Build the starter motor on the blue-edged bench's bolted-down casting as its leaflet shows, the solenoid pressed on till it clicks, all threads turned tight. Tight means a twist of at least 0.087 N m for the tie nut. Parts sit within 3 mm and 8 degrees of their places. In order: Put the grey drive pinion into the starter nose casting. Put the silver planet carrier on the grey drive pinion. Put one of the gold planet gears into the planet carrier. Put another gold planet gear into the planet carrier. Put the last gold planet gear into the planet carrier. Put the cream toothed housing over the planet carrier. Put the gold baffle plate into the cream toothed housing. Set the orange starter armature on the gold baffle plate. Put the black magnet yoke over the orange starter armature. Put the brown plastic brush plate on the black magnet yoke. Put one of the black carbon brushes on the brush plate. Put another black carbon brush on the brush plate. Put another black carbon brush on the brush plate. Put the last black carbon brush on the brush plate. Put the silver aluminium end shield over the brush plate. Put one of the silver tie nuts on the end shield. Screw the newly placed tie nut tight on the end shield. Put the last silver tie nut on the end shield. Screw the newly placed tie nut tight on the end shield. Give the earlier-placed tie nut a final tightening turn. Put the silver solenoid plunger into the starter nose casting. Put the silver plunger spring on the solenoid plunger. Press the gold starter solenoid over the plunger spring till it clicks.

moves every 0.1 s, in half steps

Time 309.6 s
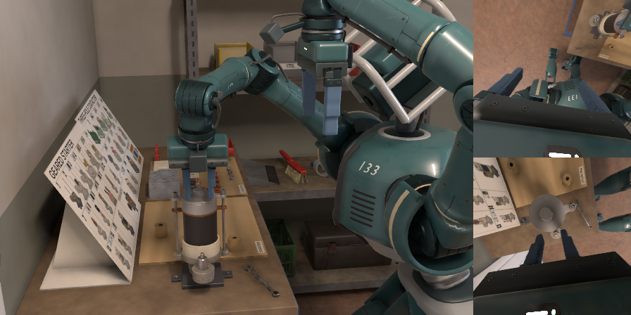C517 R480598502499597525600499505034e510546557 L532550457500600501484499599110e580531410

R483474600502532500500
R481500606500532500500
R481514606500534500500e507498586
R481524606502534500500
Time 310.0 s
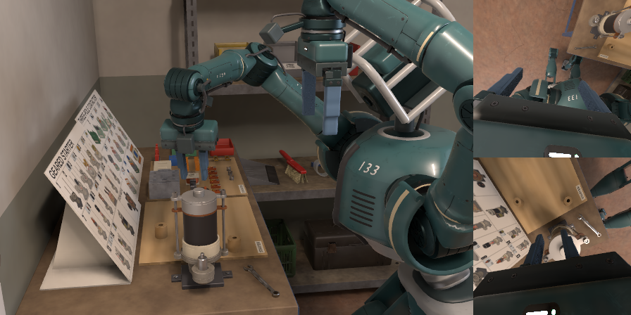C517 R476599525506597525598499480034e510545575 L532550457500600501484499599110e580531410

R483526604502534500500
R483528602500534500500
R481528604500534500500
R481528604500536500500e517516570
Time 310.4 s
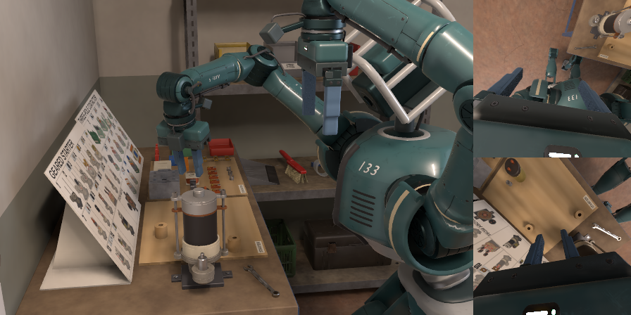C517 R472604547512597523590499456034e512548592 L532550457500600501484499599110e580531411

R481528604500536500500
R481526602500534500500
R481528604502534500500
R481528604502534500500
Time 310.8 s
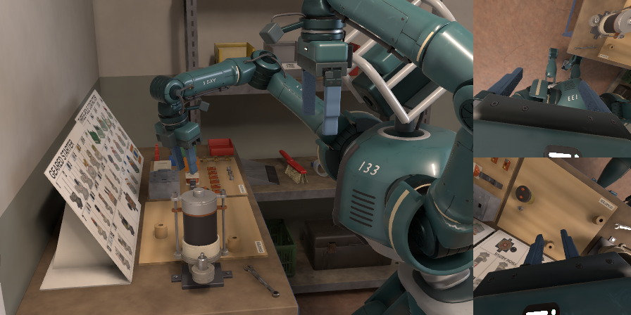C517 R467610569517597519576500435034e516553605 L532550457500600501484499599110e580531410

R481530602500532500500e518524546
R481534600500532500500e514534546
R481542598502532500500e508544544
R483554590502530500500e506548540
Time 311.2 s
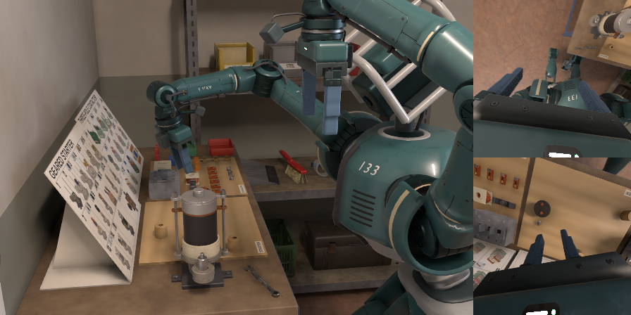C517 R463618590522597515558500419034e518560615 L532550457500600501484499599110e580531411

R485564580500528500500e502554536
R489568558500524500500
R492564534502518502500
R496550516502512502500
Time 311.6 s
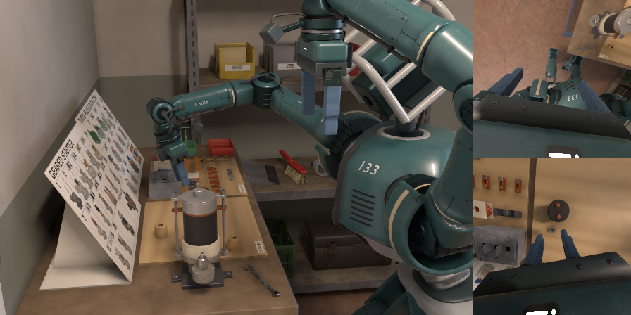C517 R461632601523597512544500410034e518570621 L532550457500600501484499599110e580531410

R500532506500506500500e498518506
R500514502e498514504
R500504500
hold
hold
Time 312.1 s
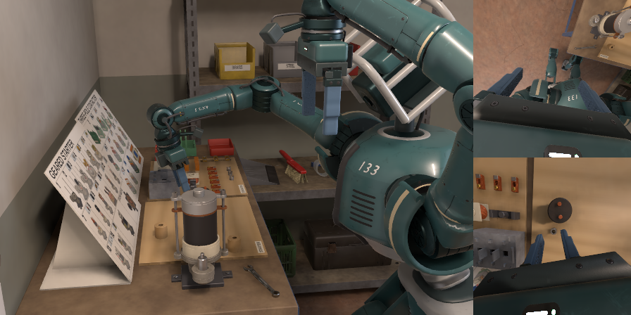C517 R461635602524597511543500410034e518573622 L532550457500600501484499599110e580531410

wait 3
R500512500
R500528500
R500540500500502500500e496528506
R500544498
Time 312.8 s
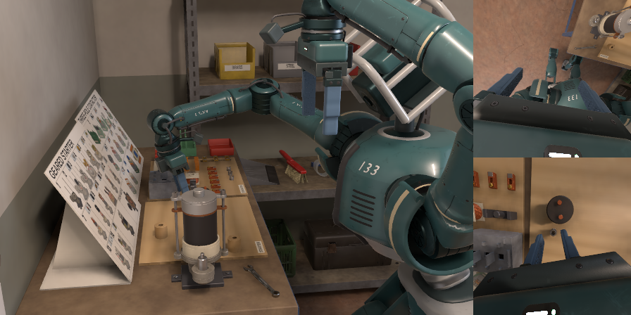C517 R461640601524597511542500409034e518575622 L532550457500600501484499599110e580531411

R500542500
R498534500
R500526500
R500520500
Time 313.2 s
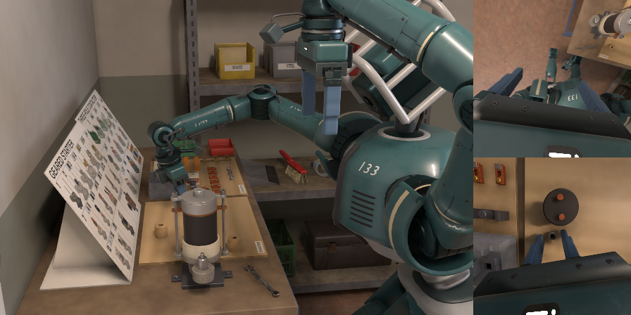C517 R461648601524596511542500409034e517579622 L532550457500600501484499599110e580531411

R500512500
hold
hold
R500498500500500502476
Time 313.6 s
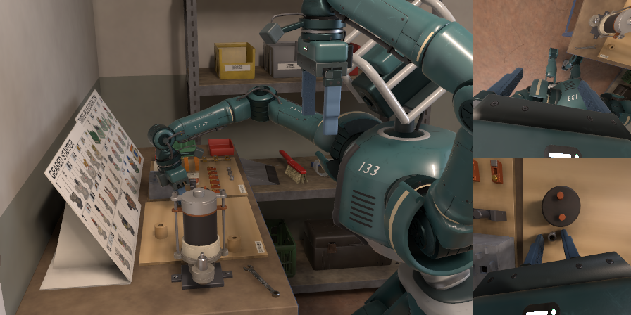C517 R461649601524597511542500409034e517579623 L532550457500600501484499599110e580531411

hold
R500500500500500500500
hold
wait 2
R500498500
